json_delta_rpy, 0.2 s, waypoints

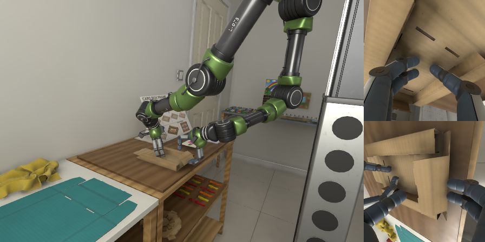R 420 33 838, 54 2 -84, -84 -3 -54, 60, tips 0 -36 132, 12 42 136, -12 42 136. L 547 37 814, -27 -14 -95, 52 -86 -2, 16, tips 0 17 145, 12 -16 146, -12 -16 146. Base. Camera -34 796 1195, 52 -83 -22, -84 -54 6

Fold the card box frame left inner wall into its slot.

{"right": {"position": {"x": -13.6, "y": -0.4, "z": -2.2}, "rotation": {"roll": 0.2, "pitch": 1.6, "yaw": 0.0}, "grip": 0.53, "thumb": {"thumb_x": 0.0, "thumb_y": -3.3, "thumb_z": 4.3}, "index": {"index_x": 0.0, "index_y": 1.0, "index_z": 4.0}, "middle": {"middle_x": 0.0, "middle_y": 1.0, "middle_z": 4.0}}, "left": {"position": {"x": -3.4, "y": 1.5, "z": -11.4}, "rotation": {"roll": -0.7, "pitch": 0.1, "yaw": -0.4}, "grip": 0.17, "thumb": {"thumb_x": 0.0, "thumb_y": -0.5, "thumb_z": 0.1}, "index": {"index_x": 0.0, "index_y": -9.7, "index_z": 4.7}, "middle": {"middle_x": 0.0, "middle_y": 0.2, "middle_z": -0.2}}}
